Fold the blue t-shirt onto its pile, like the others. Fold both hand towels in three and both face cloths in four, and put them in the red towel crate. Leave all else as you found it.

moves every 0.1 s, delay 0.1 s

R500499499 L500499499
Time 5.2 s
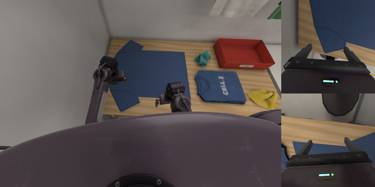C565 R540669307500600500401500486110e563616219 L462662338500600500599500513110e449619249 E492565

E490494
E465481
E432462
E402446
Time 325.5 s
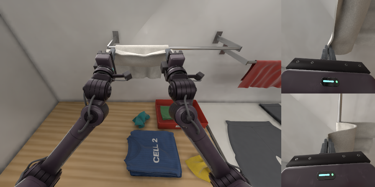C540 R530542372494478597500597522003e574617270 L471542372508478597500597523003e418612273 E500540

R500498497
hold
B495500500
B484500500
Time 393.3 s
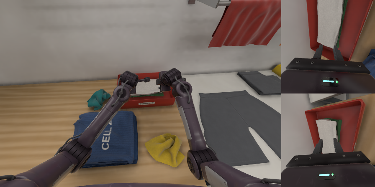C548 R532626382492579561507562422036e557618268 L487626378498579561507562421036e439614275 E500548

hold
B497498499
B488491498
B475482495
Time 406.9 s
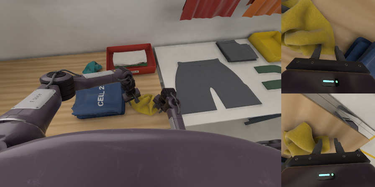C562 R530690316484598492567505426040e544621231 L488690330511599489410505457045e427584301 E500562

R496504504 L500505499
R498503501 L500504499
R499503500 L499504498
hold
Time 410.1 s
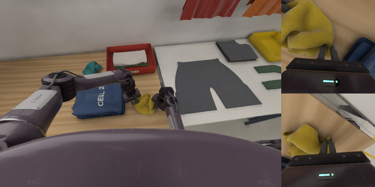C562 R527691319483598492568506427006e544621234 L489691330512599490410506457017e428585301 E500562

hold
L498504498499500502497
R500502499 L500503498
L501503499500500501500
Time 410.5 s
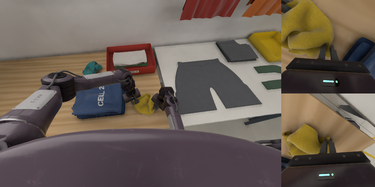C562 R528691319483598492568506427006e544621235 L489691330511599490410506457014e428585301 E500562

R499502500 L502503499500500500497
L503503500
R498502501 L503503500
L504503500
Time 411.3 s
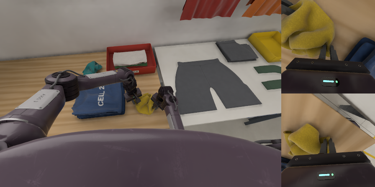C562 R527691321484598492568505426006e544621236 L491691331511599490410506457012e431585302 E500562

R498502501 L504503500
L504503500
R499502500
hold
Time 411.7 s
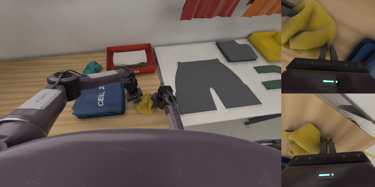C562 R526691321484598492568505426006e544621237 L492691332511599490410506457012e433585302 E500562

hold
L501503499500500501494
L501503499500500501494
L501503499500500500494
L500503499
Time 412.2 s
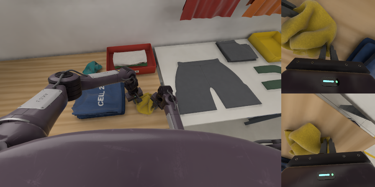C562 R526691321484598492568505426006e544621237 L492691332510599490410505457012e433585302 E500562

L500503499500500500494
hold
hold
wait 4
Re505501504
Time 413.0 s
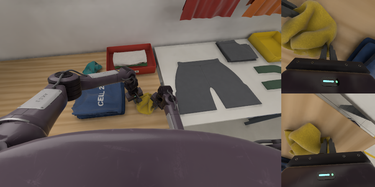C562 R526691321483598492568505426006e544621237 L493691332511599490410506457008e433585302 E500562

hold
R500502499500500500500e506501507
Re508501509
hold
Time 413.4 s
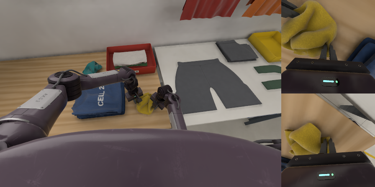C562 R526691321484598492568505427006e546622238 L493691332511599490410506457008e433585302 E500562

Re507500510
Re509500514
Re510500514
Re510500513
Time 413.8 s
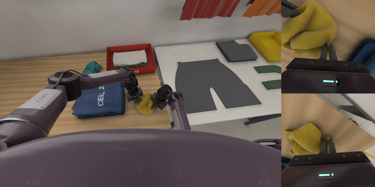C562 R526691321484598493568505427006e549622242 L493691332511599490410506457008e433585302 E500562

Re512500514
Re514499516
Re516498516
Re519498517
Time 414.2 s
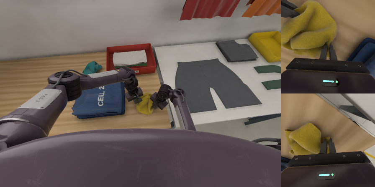C562 R526691321484598493568506427006e554622247 L493691332511599490410506457008e433585302 E500562

Re522497518
Re523495518
Re525493518
Re526492519
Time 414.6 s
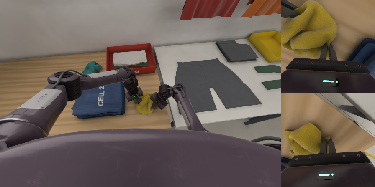C562 R526691321484598493568506427006e562620253 L493691332511599490410506457008e433585302 E500562

Re525491519
Re524489519
Re523487519
Re522486520
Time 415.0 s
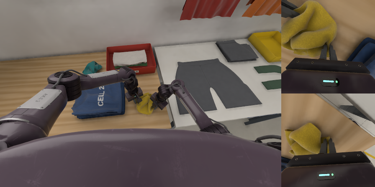C562 R526691321484598493568506427006e573617261 L493691332511599490410506457008e433585302 E500562

Re520485520
Re517484520
R500501499e514485518 L499502498
R501498499500501500500e508491511 L499499498500498500500
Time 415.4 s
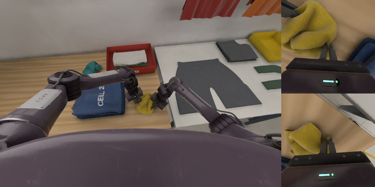C562 R526691321484598492568505427006e583610269 L492691332511599490410506457008e433585302 E500562

R501492499 L498494498500496500500
R500483500501502501500 L498485499500494500500
R500476501501504502500e510492505 L497476500501492499500
R501470502501506501500e515485510 L496469500502490498500
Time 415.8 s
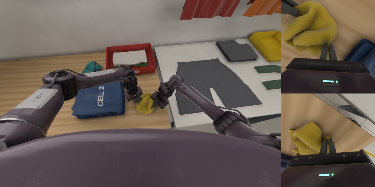C562 R526686321483598494565507425006e586607270 L492686331512599491413506451007e429584301 E500562

R501466503502507501500e517482512 L495466501502488498500
R501467505503507501500e517481512 L494467503502487497500
R502469507504508501500e516480512 L493470503503486497500
R501470509505509501500e515479511 L492471504504485497500
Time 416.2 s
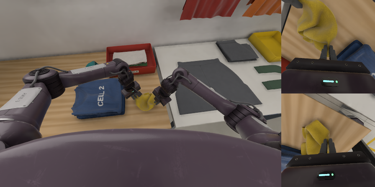C562 R527672323481598500557511419006e594600274 L490672333517599497424511436007e419580300 E500562

R501472509505510501500e514479510 L491472505505485497500
R501474511506510501500e513481508 L490473506505486496500
R501474513507510502500e512481507 L489474506506486496500
R501474513507510502500e511480507 L489474507506485496500
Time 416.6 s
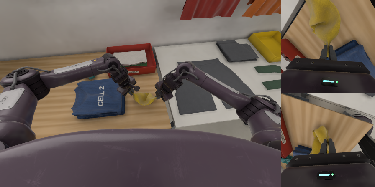C562 R527660328480597512544520412006e601591278 L486660336521597509441520422007e408577296 E500562

R501473514507510502500e509484505 L490474508506486496500
R501473514508510503500 L491473508507487497500
R501472514508509503500 L492472509507487498500
R501470514508509502500 L492470509507488498500
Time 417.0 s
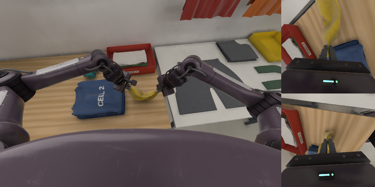C562 R528648335479594526529531409006e606584279 L481648340523594524459531414007e400573292 E500562

R501468515508509502500 L493469510508489498500
R500467515508508502500e503484509 L493468512509489498500e494488500
R500467516509508501500e502480513 L493467512509489499500
R500466517510508500500e500479514 L493466513509489499500
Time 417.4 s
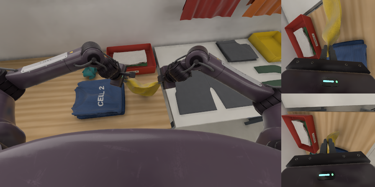C562 R528634342481590540516543411006e608580281 L478634345520590539476543413007e395569291 E500562

R500466516510508500500e498475515 L494466513510490498500
R499465517510507500500e499473515 L494465514510490498500
R499464517511507499500e496473516 L494464515511491499500
R499464517511506499500e494471515 L495464516511491500500e503486508
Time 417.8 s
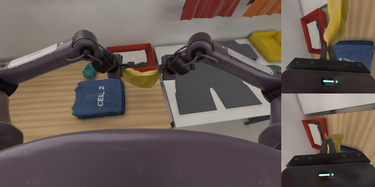C562 R528619350486582556506557418006e608569287 L475619352515582554490556418007e394564291 E500562

R499467517510505499500e495471513 L495467514511492500500e504480508
R500472514509504499500e495475510 L497472512510494500500e503482506
R500478510507503499500e496481507 L497478510507496500500e503485505
R499484506505502500500e497487505 L498485506505497500500e503488503
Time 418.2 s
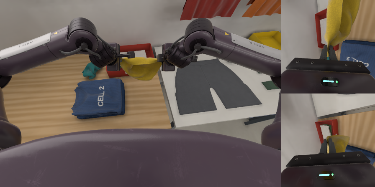C562 R528606357492573568501568427006e606556292 L474606358509573568498568427007e395557294 E500562

R500491503503501500500e498491502 L499491503504498500500e501491502
R500496500 L500495500
R500498499
hold
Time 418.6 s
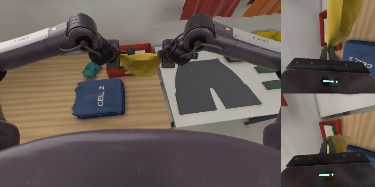C562 R528602359493571570500571429006e605552293 L473602360507570571500571429007e395552295 E500562

hold
hold
hold
Le501510500
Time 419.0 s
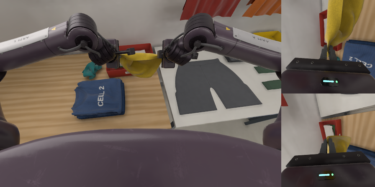C562 R528602359493571570500571429006e605552293 L473602360507570571500571429007e395552294 E500562

Le503521499
Le505523499
Le505522499
Le506524498
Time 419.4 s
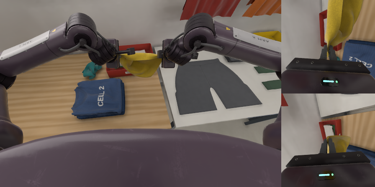C562 R528602359493571570500570429006e605552293 L473602360507571570500571429007e396559294 E500562

L500499499e506520498
hold
hold
hold
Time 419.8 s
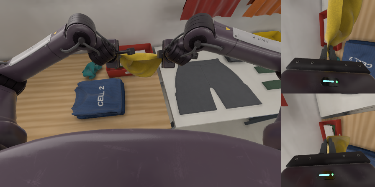C562 R528602359493571570500571429006e605552293 L473602360507571571500571429007e398566293 E500562

hold
hold
hold
hold
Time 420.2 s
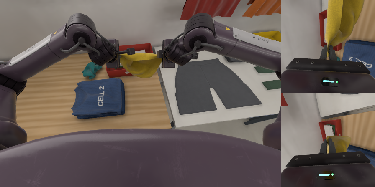C562 R528602359493571570500571429006e605552293 L473602360507570571500571429007e398566294 E500562

hold
R500494499e499496501 L500494498e502496500
R500486499e499488501 L500486498e502488500
R500479498e499482501 L500479498e502481501
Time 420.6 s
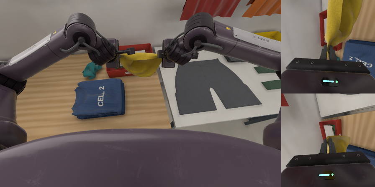C562 R528602359493571570500571429006e605552293 L473602360507570571500571429007e398567293 E500562

R500477497e499482501 L500477498e503481502
R499481498e499485501 L500481498e502485501
R499486499e499486501 L500486499e502486499
R500493499e500490500 Le500490498
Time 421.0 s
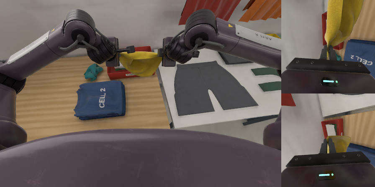C562 R528600359493571570500571429006e605552294 L473600360507570571500571429007e398566294 E500562

L500498499
hold
hold
hold
L500499498
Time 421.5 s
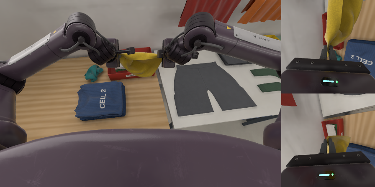C562 R528602359493571570500570429006e605551293 L473601360507570571500571429007e398565294 E500562

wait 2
L499498498500500500540
L498498498500500500540e499494499
L497498498500500500540e496492498
L495497498500500500540e494492497
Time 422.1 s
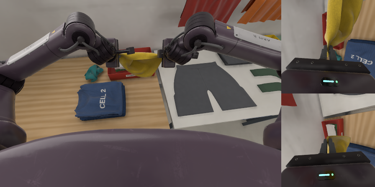C562 R528602359493571570500571429006e605551293 L473602359507571570500571429009e397564293 E500562

L494497498500500500537e494492497
L494497498e495492497
L494497498e495493497
L494497497e494493496
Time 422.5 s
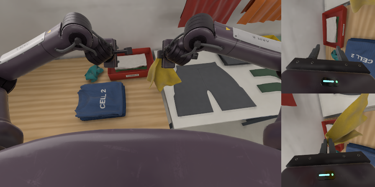C562 R528602359493571570500571429006e605551293 L470601359507571570500570429060e394561292 E500562

L494497497e496493496
L494496498e494492496
L495497498e495493497
L495497498e496493497
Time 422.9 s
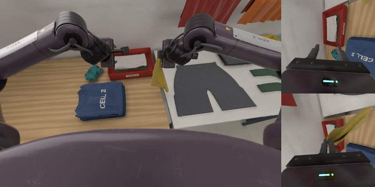C562 R528602359493571570500570429006e605551293 L468600359507571570500571429060e392558290 E500562

L496498498e497494497
L498498498e498494499
hold
hold
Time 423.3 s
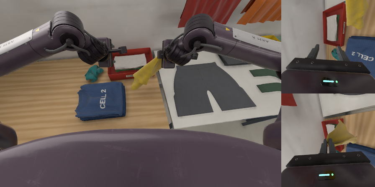C562 R528602359493571570500571429006e605551293 L466600359507571570500571429060e390555289 E500562

hold
L500499498
hold
hold
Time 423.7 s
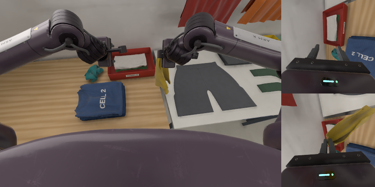C562 R528602359493571570500571429006e605551293 L466599359507571570500571429060e390554289 E500562

hold
L500499499
hold
hold
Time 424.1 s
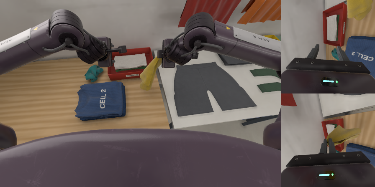C562 R528602359493571570500571429006e605551293 L466599359507571570500570429060e390554289 E500562

hold
hold
hold
hold
